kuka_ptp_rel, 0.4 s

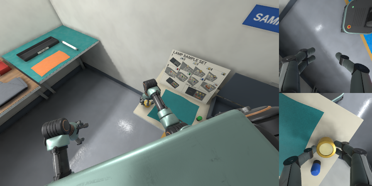R joints 10 -2 81 -2 -90 -66, 472 -222 36, 0 0 -100, 40 92 0, 44, tips 0 -30 145, 12 30 146, -12 32 147. L joints -12 3 120 3 -99 2, 381 248 126, 15 0 -99, -99 0 -15, 53, tips 0 36 146, 12 -35 146, -12 -35 146. Torso joints 860. Base. Head -20 57. Camera 118 -24 808, 51 -19 -84, -34 -94 0

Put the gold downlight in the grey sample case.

R: PTP_REL {A1 -0.18, A2 -0.28, A3 6.96, A4 -0.30, A5 -6.76, A6 -0.28}
R: GRIP(29.1)
R: SET_thumb({thumb_x 0.0, thumb_y 1.3, thumb_z -0.3})
R: SET_index({index_x 0.0, index_y -1.0, index_z 0.0})
R: SET_middle({middle_x 0.0, middle_y -1.1, middle_z 0.0})
L: GRIP(54.0)
